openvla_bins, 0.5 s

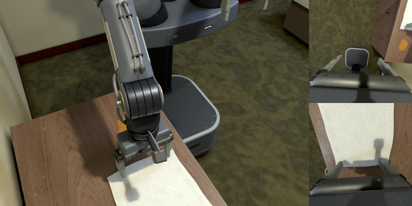R -23 144 741, 1 69 73, -88 35 -32, 110. L 228 -237 768, 1 69 73, -90 33 -30, 110. Camera 1470, -1 -69 -73

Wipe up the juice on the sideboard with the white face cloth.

128 138 137 128 128 128 255 128 128 128 128 128 128 255
